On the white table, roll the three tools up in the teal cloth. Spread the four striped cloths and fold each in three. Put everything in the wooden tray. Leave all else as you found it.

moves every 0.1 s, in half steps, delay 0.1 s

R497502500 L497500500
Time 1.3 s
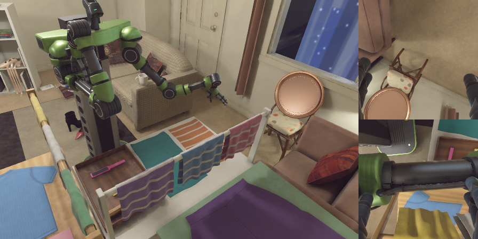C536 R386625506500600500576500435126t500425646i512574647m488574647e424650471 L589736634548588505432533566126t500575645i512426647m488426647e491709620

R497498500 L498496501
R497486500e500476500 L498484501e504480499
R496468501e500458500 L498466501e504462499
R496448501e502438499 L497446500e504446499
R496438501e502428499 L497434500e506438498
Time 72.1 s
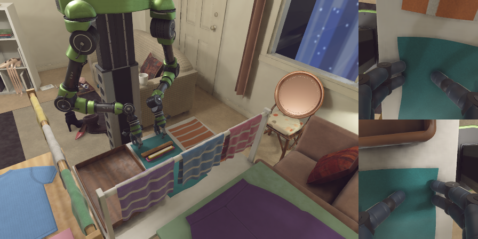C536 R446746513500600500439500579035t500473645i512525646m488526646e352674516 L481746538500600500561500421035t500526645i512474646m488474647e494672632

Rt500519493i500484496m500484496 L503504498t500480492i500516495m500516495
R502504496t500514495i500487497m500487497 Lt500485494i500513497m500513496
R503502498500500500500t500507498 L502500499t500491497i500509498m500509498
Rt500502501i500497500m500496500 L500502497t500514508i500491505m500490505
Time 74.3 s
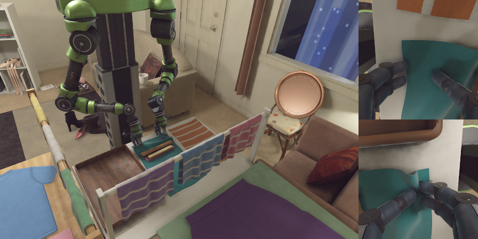C536 R447746512499600501439499579005t500489644i512511646m488511646e353674518 L482746537498600502561503421037t500530646i512475647m488475646e491673631

Lt500501500i500502500m500501500
Lt500491498i500507498m500507498
Lt500482495i500513496m500513496
Rt500498501 L500502500t500479493i500515495m500515495
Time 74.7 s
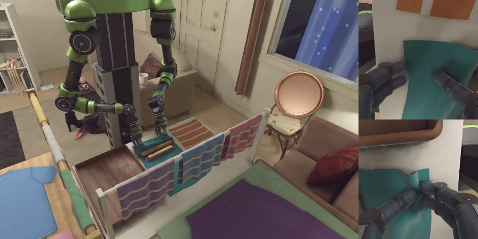C536 R447746512499600501439499579005t500489644i512511646m488511646e353674518 L482746537498600503561504421035t500529645i512477646m488477646e491673631

Lt500504502i500493502m500493502
Ri500502501 L500504500
Rt500497501m500502501 L500506500
Ri500503501
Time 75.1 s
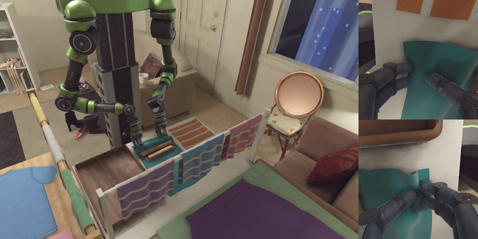C536 R447746512499600501439499579006t500489645i512511646m488511646e353674518 L482746537498600503561504421025t500522644i512479646m488479646e491673631

Rt500497501m500503501 Lt500503501
R500502500t500497501 L500502500t500503501
Rt500496501i500503501m500503501 Lt500504501
Rm500503501
hold
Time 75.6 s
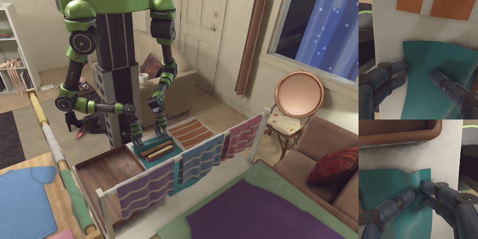C536 R447746512499600501439499579011t500486645i512513646m488513646e353674518 L482746537498600503561504421034t500526645i512474647m488475647e491673631

Rt500498501 Lt500503500
hold
R500506500 L500506500
L502508499
R500508500t500499500m500501500 Lt500501501
Rm500499500 L502508499t500501501
Rm500499500 Lt500501501
Rt500500501
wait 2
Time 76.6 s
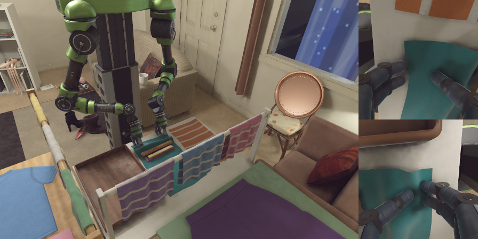C536 R447746512499600501439499579012t500485646i512514647m488513647e353674518 L483746537498600503561503421035t500526645i512474647m488475647e490673631

Rt500505500i500495500m500495500 Lt500496501i500505500m500505500
Rt500506500 Lt500496500
Ri500495500m500495500 Lt500495500i500506500m500505500
Rt500505500i500495500m500495500 Lt500495500i500506500m500505500
Rt500505500i500495500m500495500 Lt500495500i500506500m500505500
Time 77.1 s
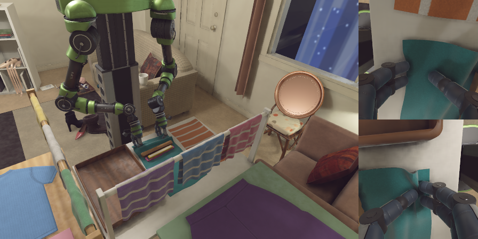C536 R447746512499600501439499579001t500491646i512509647m488509647e353674517 L483746536498600502561503421026t500522645i512480647m488480647e490673631

Rt500505500i500495500m500494500 Lt500496500i500506500m500505500
Rt500501500i500494500m500498500 Lt500496500i500506500m500505500
Ri500493499m500499499 Lt500496501i500506500m500505500
Rt500505498i500496498m500495498 Lt500496501i500506500m500505500
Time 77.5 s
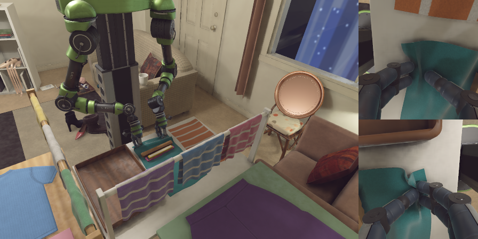C536 R447746512499600501439499579000t500492647i512506648m488507648e353674518 L483746537498600503561503421013t500516645i512487647m488486647e490673631

Rt500514494i500491495m500489495 Lt500496500i500506499m500505500
Rt500521489i500485492m500483492 Lt500495500i500506499m500505500
Rt500523487i500482491m500483492 Lt500495500i500506500m500505500
Li500505500m500505500
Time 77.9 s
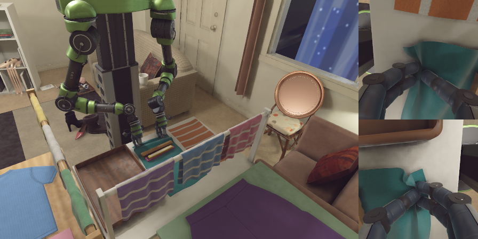C536 R447746512499600501439499579000t500494645i512506647m488503646e353674518 L483746536498600503561503421001t500511645i512494647m488492647e490673631

Lt500496501i500505500m500505500
Lt500496501i500505500m500505500
Lt500501500m500506499
Lt500492496i500508496m500507497
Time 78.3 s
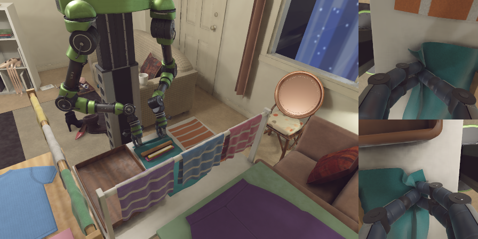C536 R447746512499600501439499579000t500494645i512506647m488503646e353674518 L483746536498600503561503421000t500509646i512496648m488495648e490673631

Lt500484492i500515493m500513494
Lt500476488i500519490m500518491
Lt500477488
Lm500517491
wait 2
R500500497501500502500 L500500500
R502492496502500503500 L500492500501500502500
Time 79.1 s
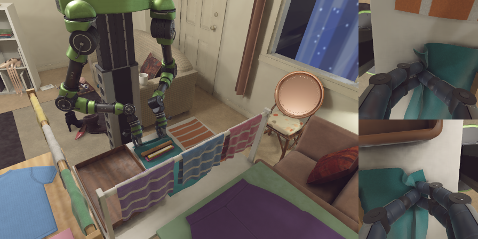C536 R447746512499600501439499579000t500494645i512506647m488503646e353674518 L482746537498600503561504421000t500508645i512497647m488497647e490673631

R505480491507500505500 L499480498502500503500
R508470488508500507500 L499470498505500503500
R512464486509500505500t500521488 L502462496507500505500
R512462486509500505500 L504460492508500507500
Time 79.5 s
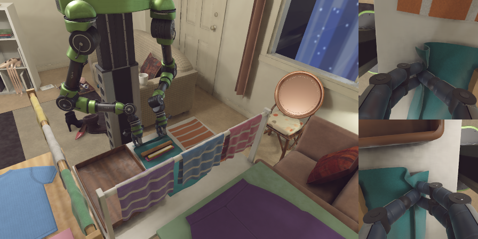C536 R448743511497600504439494579000t500495645i512506647m488503646e354675521 L482743536497600505561506421000t500508645i512497647m488497647e489673631

R514462482511500507500 L510462487509500508500
R515462480509500508500 L514462482511500507500
R518464478509500508500 L518464478511500507500
R517468476509500508500 L520468474511500507500
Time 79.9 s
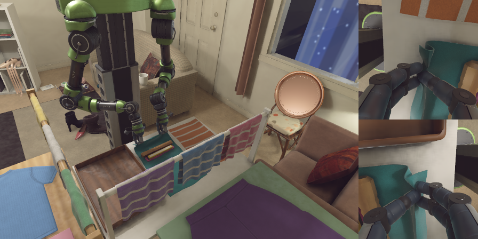C536 R450736508493599510439488579000t500495645i512506647m488503646e359677525 L484736535492599510561512422000t500508645i512497647m488497647e484675628

R520470474511500507500 L522472473511500507500
R520474474512500508500 L520476471512500508500
R522478473512500508500 L523478471512500508500
R522480470510500510500 L524480469512500508500
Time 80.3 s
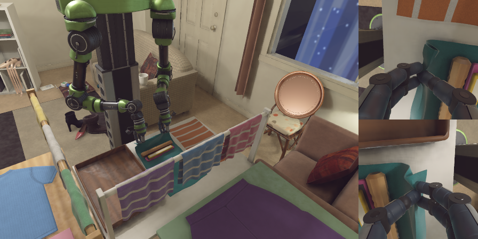C536 R453731504489598516440481578000t500495645i512506647m488503646e366679528 L487731530488598515560519423000t500508645i512497647m488497647e480678620

R524482469510498510500 L525482467512500508500
R525484464510500510500 L527484466512500508500
R527486463512500508500 L525486464512500508500
R527490463512500508500 L527488463511500507500
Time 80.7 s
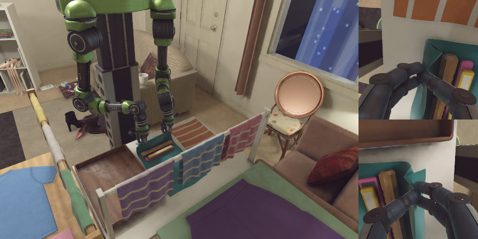C536 R457728499483596522441473576000t500495645i512506647m488503646e376682527 L491728525483596522559528424000t500508645i512497647m488497647e478681610

R524492469509500508500 L524492469508500507500
R520494474507500505500 L520496474507500505500
hold
R505500493501500502500
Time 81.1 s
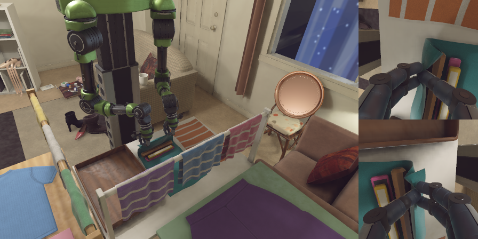C536 R461726494480594527442467575000t500495645i512505647m488503646e384683525 L495726520480594526558533425000t500508645i512497647m488497647e478683601

hold
L498500501500500500500
hold
hold
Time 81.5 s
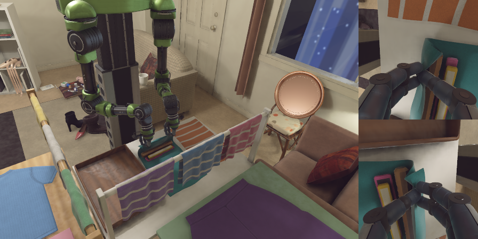C536 R461726493479594527443466574000t500495645i512505647m488503646e385683525 L495726520479594527558534426000t500508645i512497647m488497647e478683601

hold
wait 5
R503502495501500502500 L505504496502500503500
R508504488505500503500 L510506490505500503500
R515508480508500507500 L515508480508500507500
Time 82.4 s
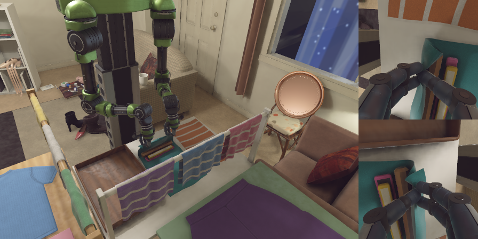C536 R462726493479594527443466574000t500495645i512505647m488503646e386683525 L496726519479594527557535426000t500508645i512497647m488497647e479683600

R519512475511500507500 L520512474511500507500
R522514473512500508500 L522514470512500508500
R522516470512500508500 L523516471512500508500
R522518473513500510500 L522518473512500508500
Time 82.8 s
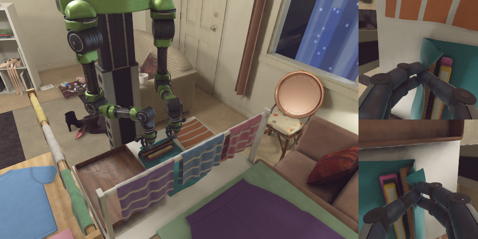C536 R465728489475591533444459572000t500495645i512505647m488503646e393684521 L499728515475591533556541428000t500508645i512497647m488497647e480684591

R520520474512500508500 L520520474512500508500
R519522475512500508500 L519522475512500508500
R519522475511500507500 L519522475512500508500
R517526476509500508500 L517524476509500508500
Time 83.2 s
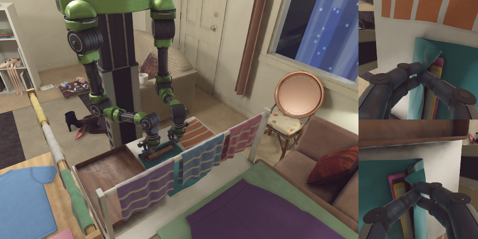C536 R468731485470587539447451569000t500495645i512505647m488503646e401683517 L502731511470587539553549431000t500508645i512497647m488497647e483683582

R517528479508500507500 L515528478508500507500
R515530480508500507500 L515530480508500507500
R515532480508500507500 L516532482508500507500
R515532480 L515532480
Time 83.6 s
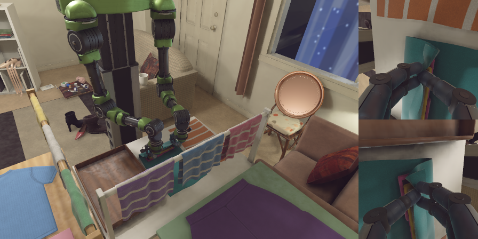C536 R471735481467584543449445566000t500495645i512505647m488503646e407682513 L505735508466584543551555434000t500508645i512497647m488497647e486683576

R515532480505500503500 L515532480504500502500
R512526483 L512526483
R510520487 L510520487
R507512492 L507512492
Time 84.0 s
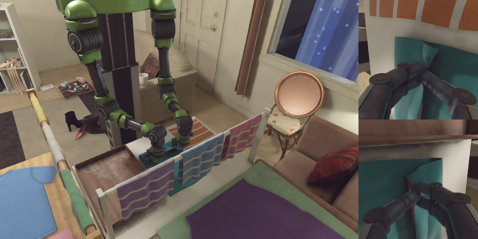C536 R473739478465582546450442565000t500495645i512505647m488503646e411681510 L507739504465582546550557435000t500508645i512497647m488497647e488682571

hold
R500504500 L500504500
hold
hold
hold
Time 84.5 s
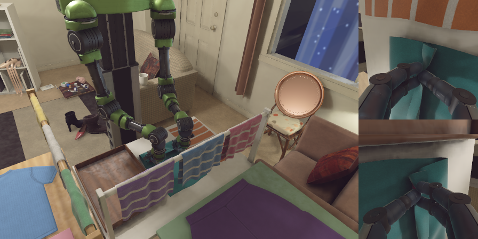C536 R474740477465582546450442565000t500495645i512505647m488503646e412681510 L508740504465582545550557435000t500508645i512497647m488497647e488682571

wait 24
R500502500 L500502500501500502500
R502504499 L502504499
R503506495501500502500 L505506496502500503500
R505508493502500503500 L505508493502500503500
R507508492505500503500 L507508492505500503500
